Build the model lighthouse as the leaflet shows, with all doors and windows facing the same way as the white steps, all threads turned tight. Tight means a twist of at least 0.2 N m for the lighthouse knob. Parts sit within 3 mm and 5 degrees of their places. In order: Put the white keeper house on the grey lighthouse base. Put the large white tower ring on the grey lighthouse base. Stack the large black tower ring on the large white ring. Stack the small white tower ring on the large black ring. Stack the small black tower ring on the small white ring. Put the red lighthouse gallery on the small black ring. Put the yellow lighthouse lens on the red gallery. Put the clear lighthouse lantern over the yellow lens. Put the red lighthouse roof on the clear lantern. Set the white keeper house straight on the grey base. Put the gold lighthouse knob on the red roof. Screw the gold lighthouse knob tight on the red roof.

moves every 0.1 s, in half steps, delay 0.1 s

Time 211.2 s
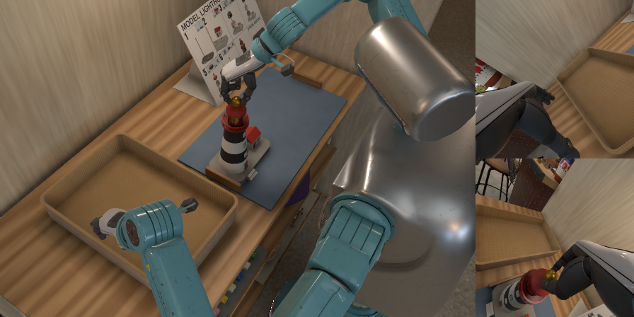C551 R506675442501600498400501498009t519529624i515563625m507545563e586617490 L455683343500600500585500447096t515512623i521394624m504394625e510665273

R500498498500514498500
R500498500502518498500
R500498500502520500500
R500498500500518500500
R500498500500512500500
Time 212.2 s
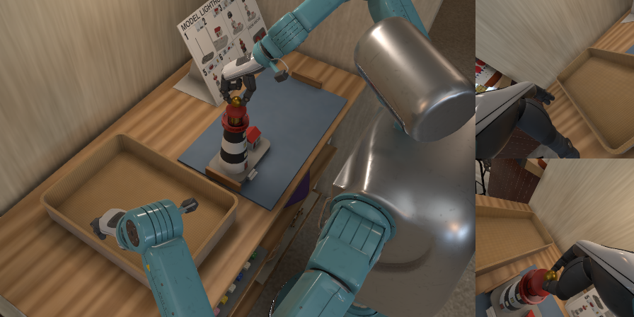C551 R506675442500600498402501518009t516529624i515563625m507545563e585613486 L455683343500600500585500447096t515512623i521394624m504394625e510665273

R500498500500508498500
R500498502500506498500
R500498502500506500500
R500498502500508500500
R500498500500508500500
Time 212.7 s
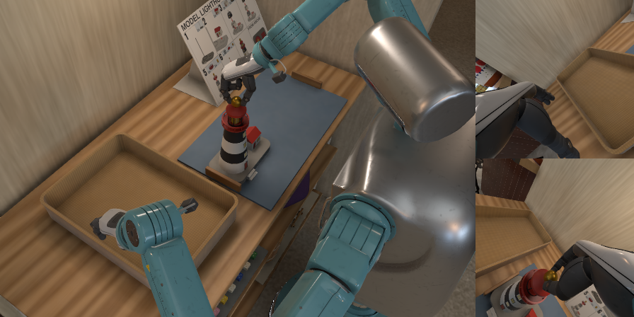C551 R506675442500600497403501523010t515529624i515563625m507545563e584612485 L455683343500600500585500447096t515512623i521394624m504394625e510665273

R500498502500508500500
R500498502500508500500
R500498502502508498500
R500498502502508498500
R500500500500498500500
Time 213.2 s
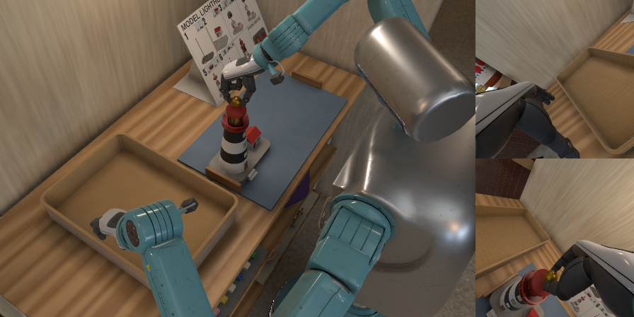C551 R506675442501600498404501528010t515529624i515563625m507545563e583612484 L455683343500600500585500447096t515512623i521394624m504394625e510665273

hold
hold
hold
hold
Rt506526490i505475490
Rt501506499i501494499
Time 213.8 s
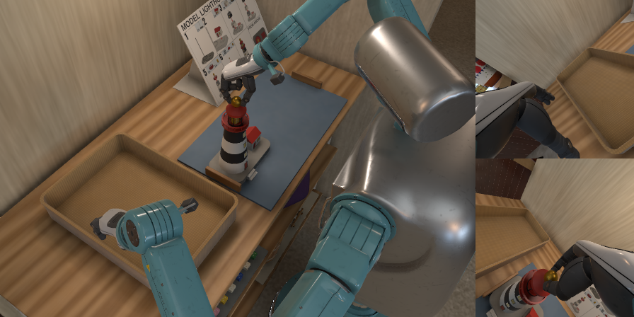C551 R506676442500600498404501527010t515529624i515563625m507545563e584612485 L455683343500600500585500447096t515512623i521394624m504394625e510665273

Rt500499500i497501500
Rt499498500
Rt501498499i497501499
Ri499502499
Rt501494500i499507499m500499503
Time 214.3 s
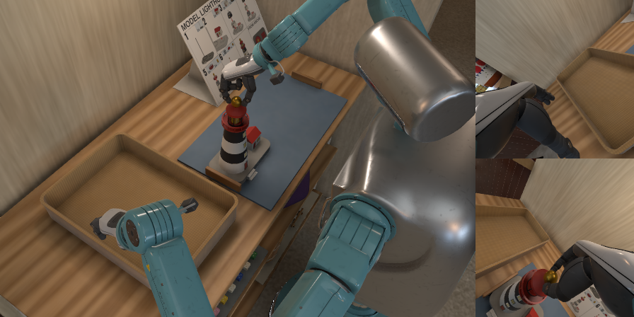C551 R506675442501600498404501527014t515526624i516566625m507545563e583612485 L455683343500600500585500447096t515512623i521394624m504394625e510665273

Ri499508500m500500506
Ri500505500m500500506
Rt500499500i500501500m500500506
R500498500t500496500i500503500m500500505
R500492500t500493500i500507500m500499504
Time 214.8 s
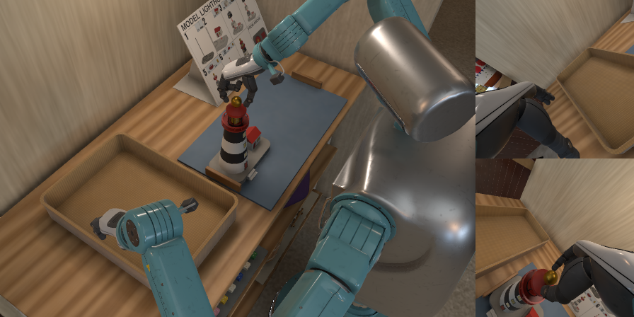C551 R506675442501600498404501527023t515521624i515573625m507544571e583612485 L455683343500600500585500447096t515512623i521394624m504394625e510665273

R502480502i500506500
R506466503
R513454509m499500501
R530448517
R547446527
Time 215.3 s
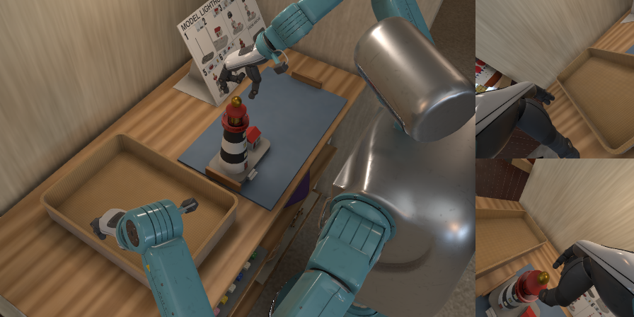C551 R508668443501600498404501527032t515514624i515579625m506543574e586610485 L455683343500600500585500447096t515512623i521394624m504394625e510665273

R566450539e577490528
R575454545
R575460545
R562468538
R543478526
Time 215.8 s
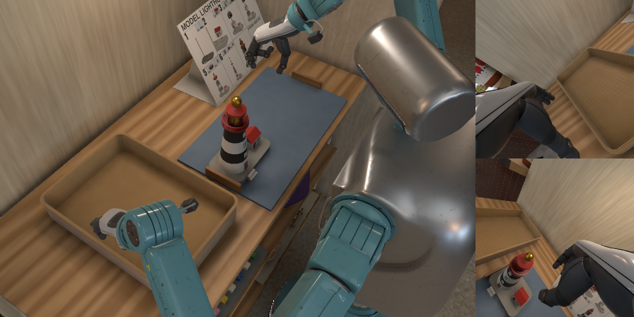C551 R527655454500600498404501527032t515514624i515579625m506543574e609610494 L455683343500600500585500447096t515512623i521394624m504394625e510665273

R526488515
R511494507
hold
R500500500
hold
hold
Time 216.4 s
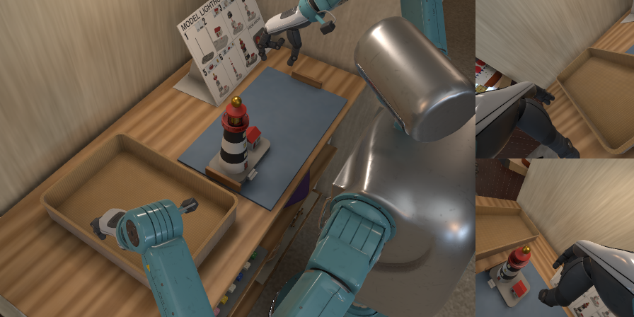C551 R530653456501600498404501527032t515514624i515579625m506543574e612611495 L455683343500600500585500447096t515512623i521394624m504394625e510665273

hold
hold
R498500498
hold
hold
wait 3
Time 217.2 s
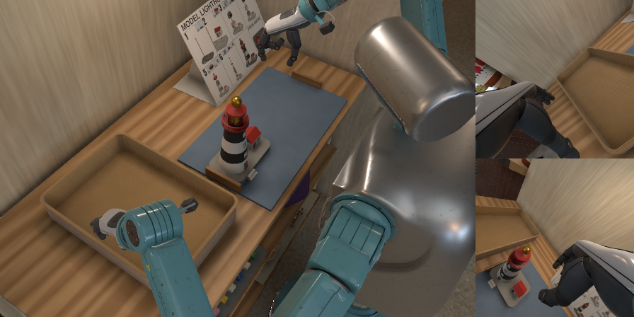C551 R530653456501600498404501527032t515514624i515579625m506543574e612611495 L455683343500600500585500447096t515512623i521394624m504394625e510665273

hold
hold
hold
hold
hold
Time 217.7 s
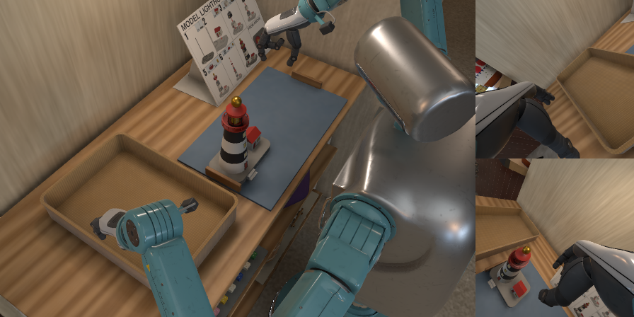C551 R530653456501600498404501527032t515514624i515579625m506543574e612611495 L455683343500600500585500447096t515512623i521394624m504394625e510665273

done
